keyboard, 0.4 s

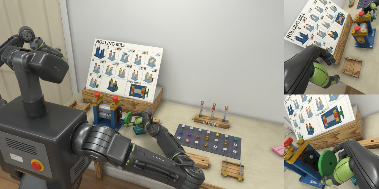R -53 757 1026, -88 35 32, 35 0 94, 51, tips 16 2 125, 15 91 126, 6 45 62, -10 43 55, -22 42 50. L -427 549 1162, 0 100 0, -91 0 -42, 35, tips 15 -22 124, 24 -71 125, 6 -72 125, -10 -40 66, -21 -39 59. Base. Camera 821, 1 51 86, 100 -2 0

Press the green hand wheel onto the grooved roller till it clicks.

R> a8 w3 x15
